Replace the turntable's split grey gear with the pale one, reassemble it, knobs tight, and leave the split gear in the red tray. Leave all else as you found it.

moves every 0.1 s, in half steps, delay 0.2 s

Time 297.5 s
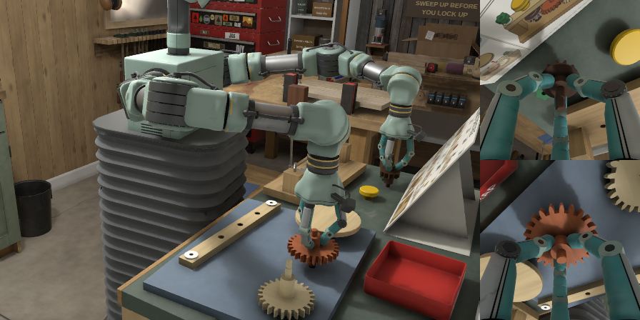C521 R541619462500600501400500509019t500484645i516509646m485509646e470552462 L614622577500600500442500418019t500518646i515492645m484492645e572556634

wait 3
R500494506
R500494508
Lt499478488i480512488
hold
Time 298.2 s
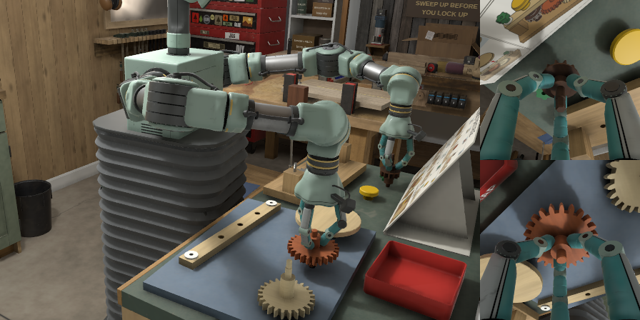C521 R541619462500600501400500509019t500484645i516509646m485509646e470553462 L614622577500600500442500418019t500518646i515492645m484492645e572556634

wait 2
R500498502
R500502502498500500500
R500506502
R500508502
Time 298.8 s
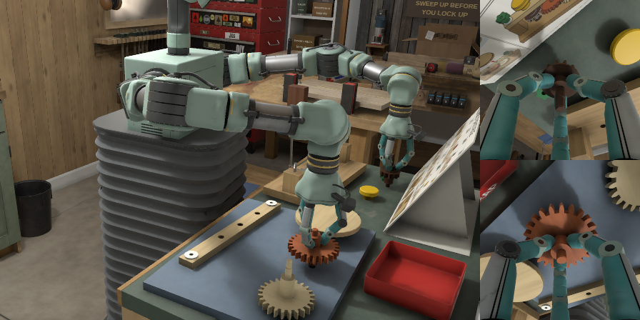C521 R541619462500600501400500509019t500484645i516509646m485509646e470553463 L614622577500600500442500418019t500518646i515492645m484492645e572556634

R500510502
R498510504
R498510504
R498510504
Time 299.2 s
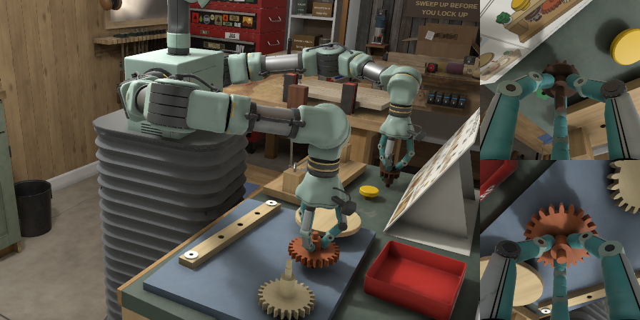C521 R541622462500600500400500509019t500484645i516509646m485509646e471554463 L614622577500600500442500418019t500518646i515492645m484492645e572556634

R498508502
hold
hold
Rt500523487i468483476m532484477
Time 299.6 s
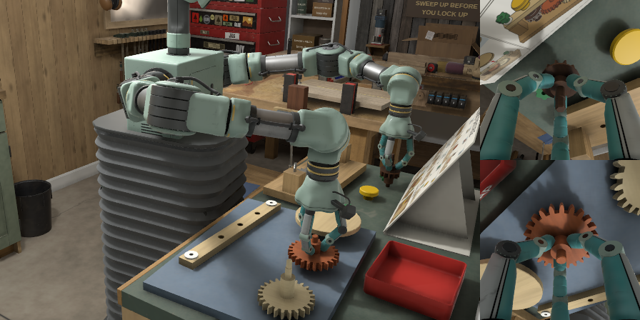C521 R541623462500600500400500509019t500484645i516509646m485509646e471554462 L614622577500600500442500418019t500518646i515492645m484492645e572556634

R498502502500498500500t500510495i485492492m515493492
R498502502500496500500t500499500i500500501m500500501
R498496502t500498500i501501500m499501500
R498476502t500497500i502501500m498501500
R498448502t500497499i503501499m497502499
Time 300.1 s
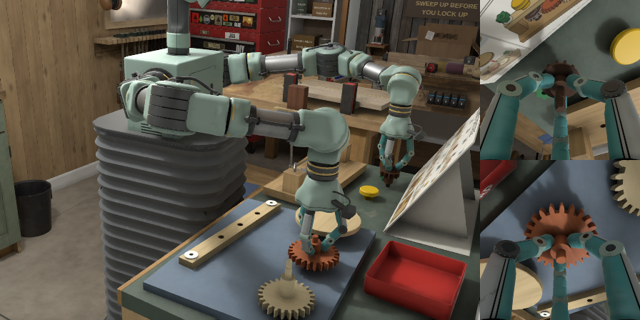C521 R541623462501600500400501507023t500482646i518510647m483509647e471554462 L614622577500600500442500418019t500518646i515492645m484492645e572556634

R498416504500498500500t500490500i508505499m491505499
R498398512t500491501i507504500m492505500
R503400540t500493501
R507416570i502501501
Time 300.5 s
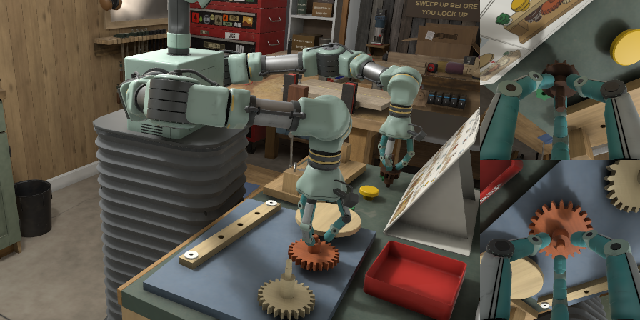C521 R541611463500600500400500507040t500472646i525514646m475514646e470549463 L614622577500600500442500418019t500518646i515492645m484492645e572556634

R512446604 Lt499478487m525518481
R513472624500502502500
R515490638
R515498642
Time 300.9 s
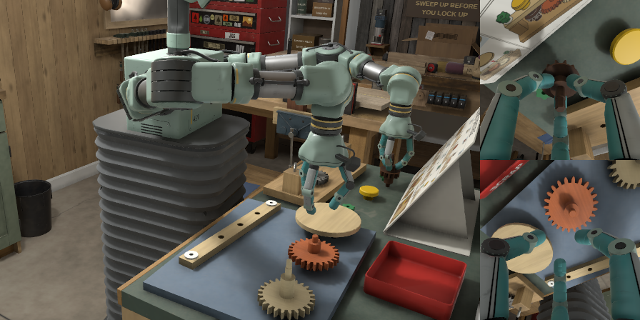C521 R543603476500600500400500507043t500471646i526515647m474515646e473543466 L614622577500600500442500418019t500518645i515492645m484492645e572556634

R515502644
R515502644
R515502644
R515502644
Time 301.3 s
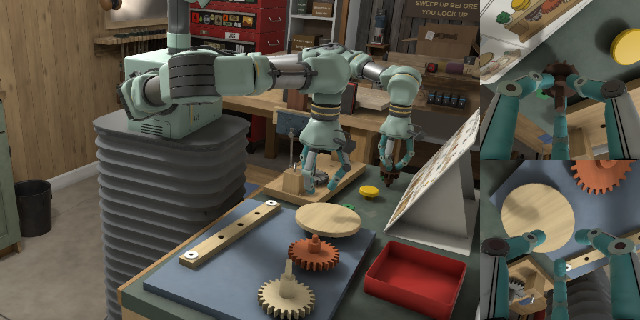C521 R546603498500600500400500507043t500471646i526515647m474515646e481542471 L614622577500600500442500418019t500518645i515492645m484491645e572556634

R515502644500502500500
R513502644
R513502644
R513502644
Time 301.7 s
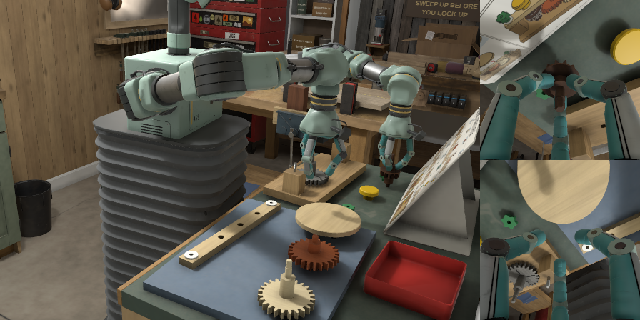C521 R549604521500600499400500508043t500471646i526515647m474515646e493541479 L614622577500600500442500418019t500518645i515492645m484491645e572556634

R515502642
R515502642
R515502640
R515502636
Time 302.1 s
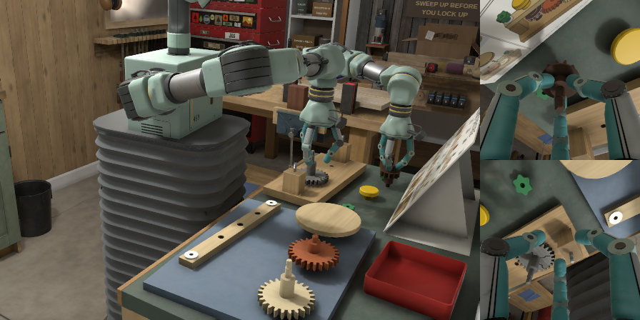C521 R552604544499600499400499508043t500471646i526515647m474515646e506541492 L614622577500600500442500418019t500518645i515492645m484491645e572556634

R510502622
R508502602
R503500566
hold
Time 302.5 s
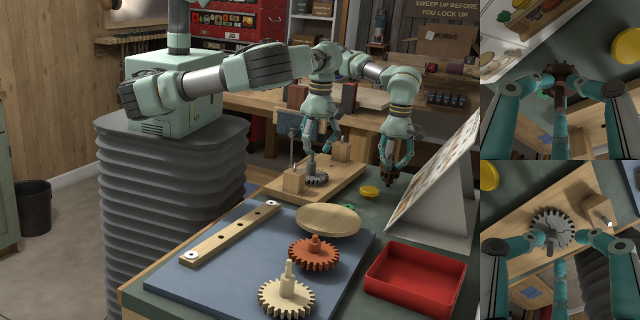C521 R554605566499600499400499508043t500471646i526515647m474515646e516541507 L614622577500600500442500418019t500518645i515492645m484491645e572556634

R498498510
hold
hold
hold
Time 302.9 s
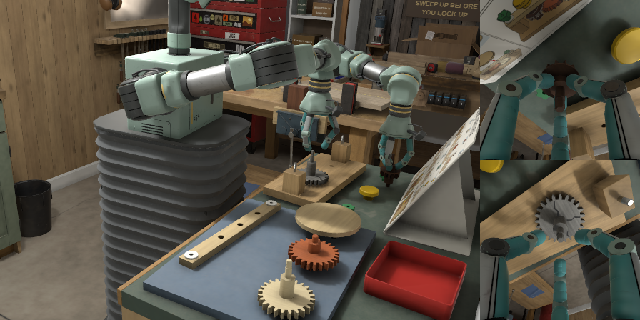C521 R554605569499600499400499508043t500471646i526515647m474515646e517542510 L614622577500600500442500418019t500518645i515492645m484491645e572556634

hold
hold
R496498496
hold
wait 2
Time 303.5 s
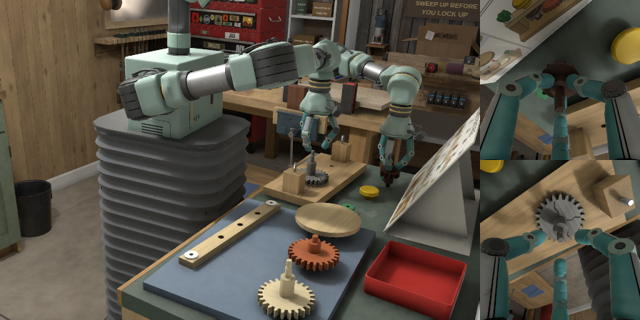C521 R554605569499600500400499508043t500471646i526515647m474515646e517542510 L614622577500600500442500418019t500518645i515492645m484491645e572556634

hold
R498518498500502498500
R498538498
R496558498
R496566500
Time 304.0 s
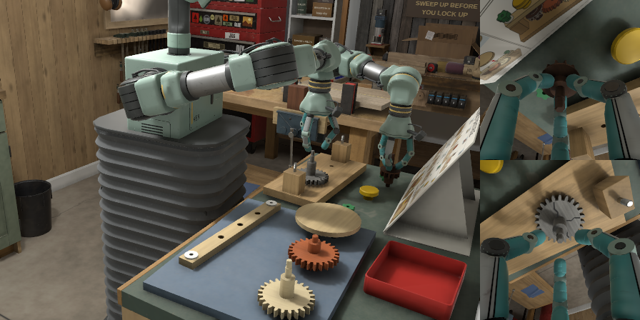C521 R555607569500600500400500509043t500471646i526515647m474515646e518543509 L614622577500600500442500418019t500518645i515492645m484491645e572556634

R496562500
R496552500
R496534500
hold
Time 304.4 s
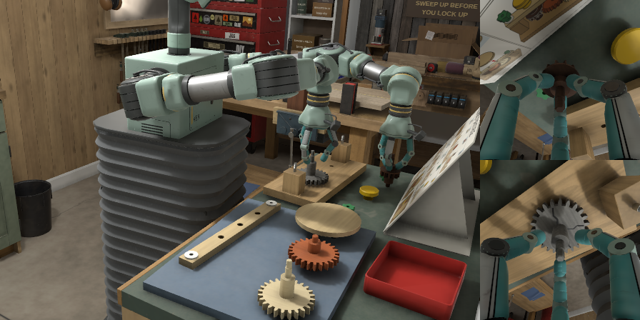C521 R555617568500600500400500509043t500471646i526515647m474515646e519550508 L614622577500600500442500418019t500518645i515492645m484491645e572556634

hold
hold
hold
Rt500504500i496498500m503498500
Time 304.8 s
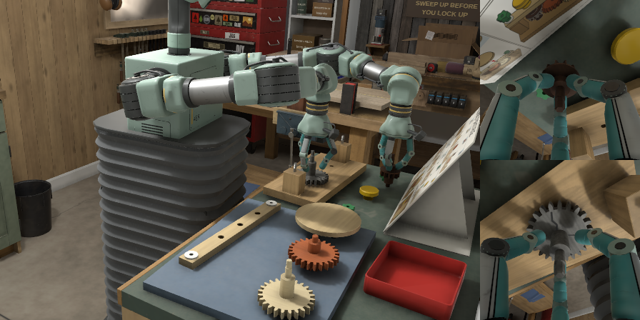C521 R554620569500600500400500509043t500471646i526515647m474515646e520552508 L614622577500600500442500418019t500518645i515492645m484491645e572556634

R498498500t500511500i490494500m509494500
Rt500511500i489494500m510494500
Rt500511500i490494500m510494500
Rt500503499i495497498m505498499
Rt500512494i483490490m515492491 Lt499478487i481512488m525519480
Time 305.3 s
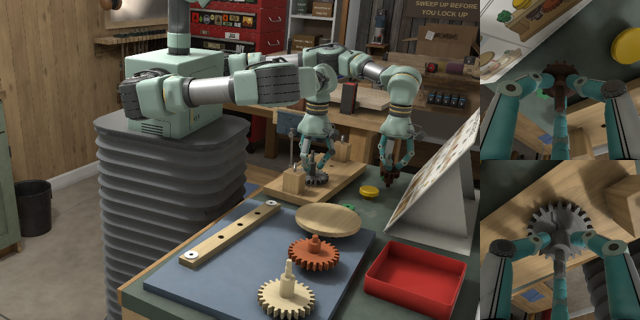C521 R554620569500600500400500509024t500481647i517510647m482510646e520552508 L614622577500600500442500418019t500518645i515492645m484491645e572556634

Rt500522487i472483479m526485481 Lt499478487
Rt500524486i470482477m528484479 Lt499478487
R498496500t500520489i474485482m524487484 Lt499478488
R498488500502500500500i475485482 Lt499478488
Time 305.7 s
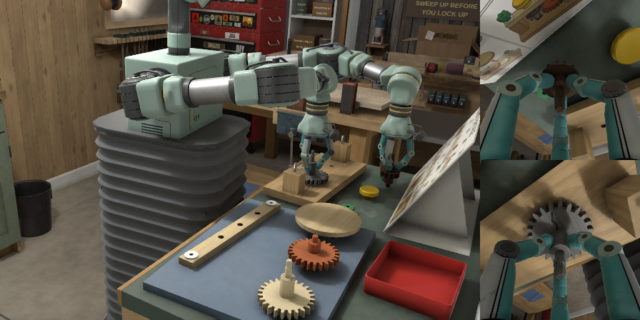C521 R554621569500600500400500509019t500483646i515509646m484508645e520552508 L614622577500600500442500418019t500518645i515492645m484492645e572556634

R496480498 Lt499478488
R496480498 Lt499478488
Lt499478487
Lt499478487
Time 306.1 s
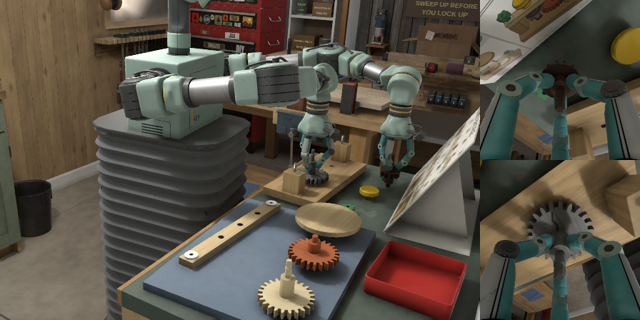C521 R555619569500600500400500509019t500483646i515509646m484509645e519551508 L614622577500600500442500418019t500518645i515492645m484492645e572556634

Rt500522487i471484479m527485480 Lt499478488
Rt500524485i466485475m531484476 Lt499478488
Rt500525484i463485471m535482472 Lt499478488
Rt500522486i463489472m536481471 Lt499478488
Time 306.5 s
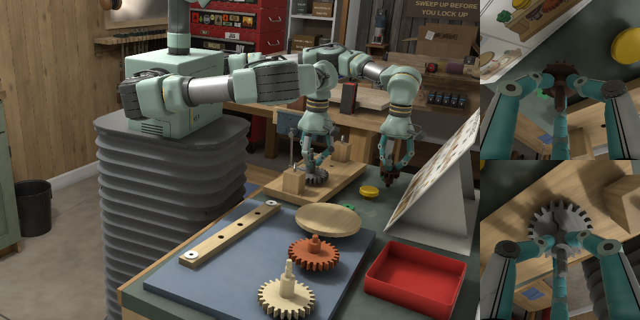C521 R554618569500600500400500509017t500487644i517503645m483509646e519550508 L614622577500600500442500418019t500518645i515492645m484492645e572556634

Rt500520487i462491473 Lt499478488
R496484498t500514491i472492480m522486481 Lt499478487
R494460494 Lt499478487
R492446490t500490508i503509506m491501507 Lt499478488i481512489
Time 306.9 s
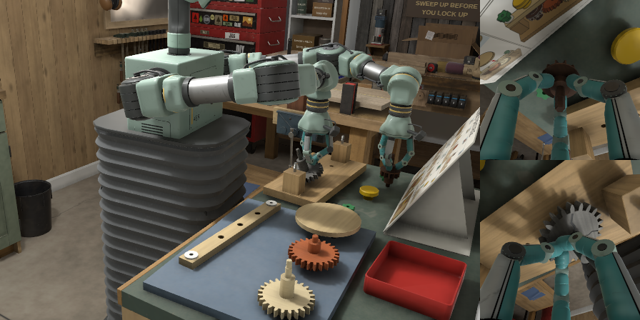C521 R554618569500600500400500509000t500496638i509498640m497506639e519550508 L614622577500600500442500418019t500518645i515492645m484492645e572556634

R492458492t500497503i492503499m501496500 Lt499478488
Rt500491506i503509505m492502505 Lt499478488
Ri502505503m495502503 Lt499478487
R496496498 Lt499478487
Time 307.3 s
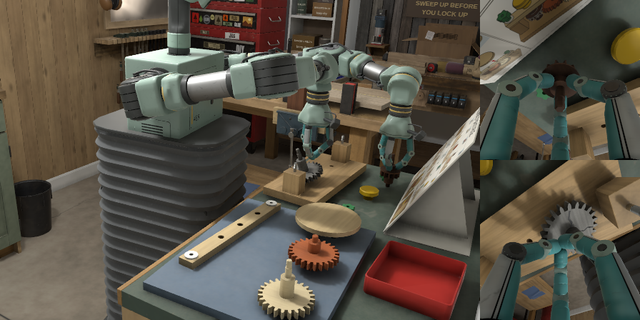C521 R554612567500600500400500509001t500492643i508502644m493504643e518546507 L614622577500600500442500418019t500518645i516492646m484492645e572556634

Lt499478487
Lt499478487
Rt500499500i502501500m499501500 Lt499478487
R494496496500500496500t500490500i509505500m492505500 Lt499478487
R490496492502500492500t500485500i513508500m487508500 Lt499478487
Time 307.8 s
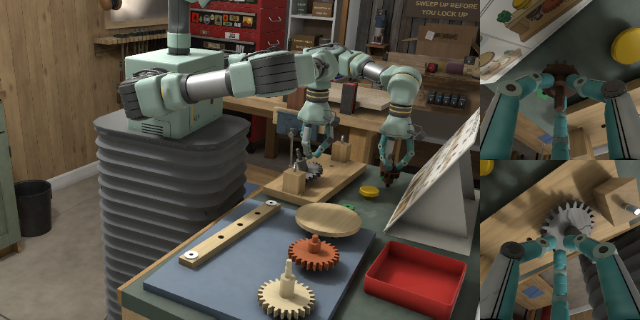C521 R553611567500600500400500509011t500486647i512507647m488507646e517546507 L614622577500600500442500418019t500518645i516492646m484492645e572556634

R486496488504500488500 Lt499478487
R482496486504502484500 Lt499478488
R476500488506504478500 Lt499478488
R468502491507508470500 Lt499478487
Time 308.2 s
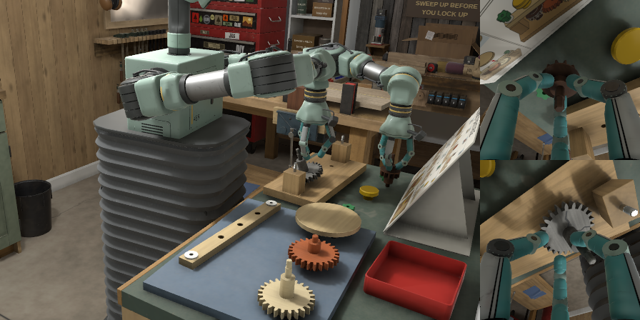C521 R552611566504600501401504509038t500472647i523513647m477514646e516546503 L614622577500600500442500418019t500517645i516492646m484491645e572556634

R462506495511514464500 Lt499478487i480512488
R458508499513518462500 Lt499478487m524520481
R464512501515526468500 Lt499478488
R474514503518532478500 Lt499478488
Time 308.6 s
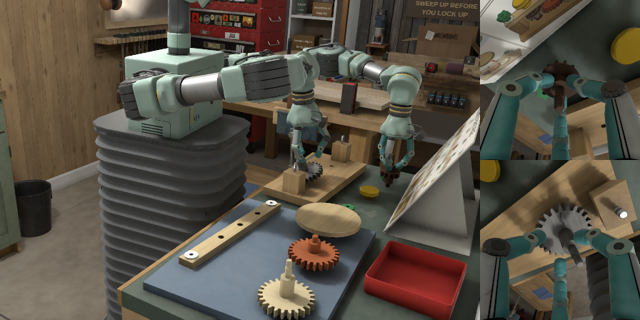C521 R548612565521598505403520515042t500471647i525514647m475515646e511548496 L614622577500600500442500418019t500517645i516492646m484492645e572556634

R488516502518540488500 Lt499478488
R496516502518544496500 Lt499478487
R502516502518546502500 Lt499478487
R504518502518546504500 Lt499478487
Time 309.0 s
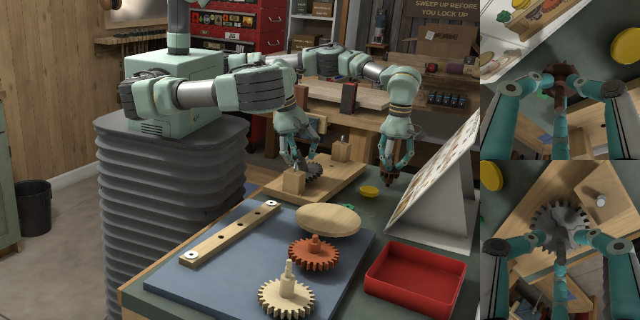C521 R545614565534594508411530534042t500471647i525515647m475515646e510553492 L614622577500600500442500418019t500518645i515492646m484492645e572556634

R502514502514536504500 Lt499478488
R500508502508522502500 Lt499478488
Lt499478487
Lt499478487
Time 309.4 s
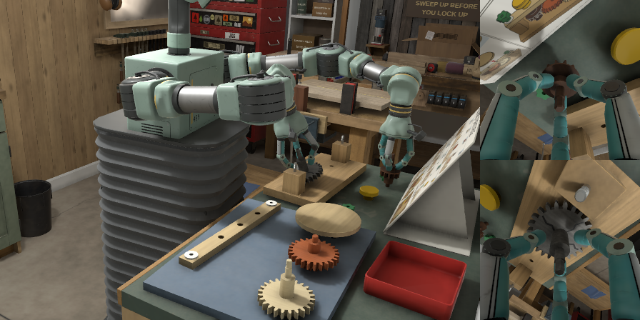C521 R546617565535593509421524557042t500471647i525515647m475515646e511558492 L614622577500600500442500418019t500518645i515492646m484492645e572556634

Lt499478487
Lt499478488
Rt500506500i495497500m505497500 Lt499478488
Rt500512500i489494500m510494500 Lt499478488
R500496502t500513500i489494500m510494500 Lt499478487
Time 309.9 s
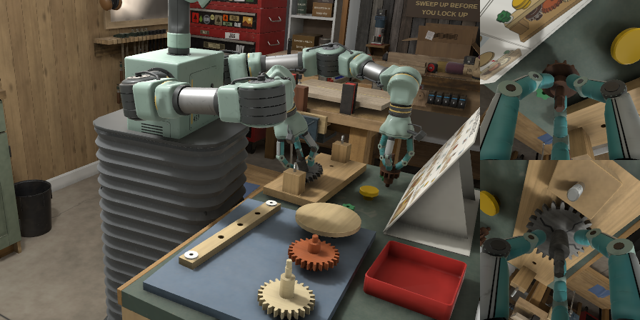C521 R546617565535593509423523559036t500474647i523513647m477513647e512558492 L614622577500600500442500418019t500518645i515492646m484492645e572556634

Rt500503499i497498499m505497499 Lt499478487
Rt500510495i488493493m512493494 Lt499478487m524519481
R498498500t500521488i475485482m525485483 Lt499478488
Rt500529482i466480472m533480473 Lt499478488
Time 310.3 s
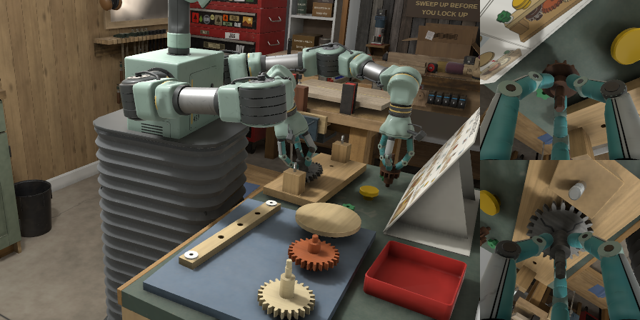C521 R546617566535593509422524559022t500481646i516510646m483510646e512558493 L614622577500600500442500418019t500518645i515492646m484492645e572556634

Rt500522488i473484482m526484482 Lt499478488
R498494500t500520489i475485483m525486483 Lt499478487
R500486500 Lt499478487
R502476502 Lt499478488
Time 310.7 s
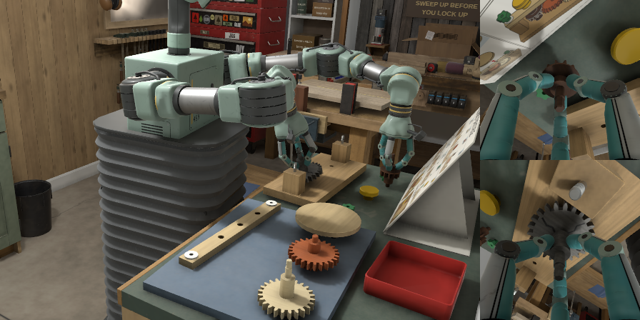C521 R546617566535593509422523559019t500483646i515509645m484509645e512558492 L614622577500600500442500418019t500518645i515492646m484492645e572556634

R504470502 Lt499478488
R504470502 Lt499478488
R502478502t500522487i472484480m528484480 Lt499478487
R500486500t500525485i469482477m531482477 Lt499478487
